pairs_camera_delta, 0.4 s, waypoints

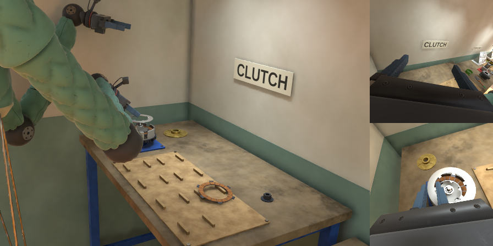R -208 -42 1607, 64 52 56, 49 29 -82, 22. L -238 -381 1516, 97 22 1, -6 29 -96, 110. Camera 1416, 4 -95 -31

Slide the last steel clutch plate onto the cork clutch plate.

R: position x=-1 y=+18 z=+6 rotation rx=-0.4 ry=+0.3 rz=-1.0 grip=-22 | L: position x=+0 y=+0 z=+0
